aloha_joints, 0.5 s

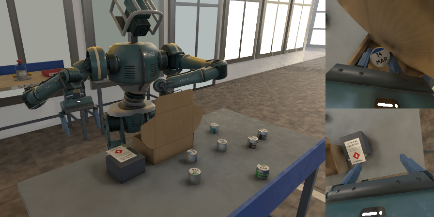R joints 18 65 -2 126 71 -97 21, 406 -341 198, 36 9 -93, 25 -97 1, 110. L joints 89 20 -103 121 64 -100 139, 384 84 121, 36 28 -89, 61 -79 0, 46. Torso joints 400. Base. Camera 1292 -418 596, -85 39 -35, 42 91 0
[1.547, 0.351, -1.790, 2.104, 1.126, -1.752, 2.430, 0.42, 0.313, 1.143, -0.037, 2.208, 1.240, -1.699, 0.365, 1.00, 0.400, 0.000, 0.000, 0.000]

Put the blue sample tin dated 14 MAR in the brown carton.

[1.460, 0.359, -1.870, 2.080, 1.002, -1.696, 2.439, 0.27, 0.312, 1.144, -0.036, 2.208, 1.241, -1.699, 0.365, 1.00, 0.400, 0.000, 0.000, 0.000]
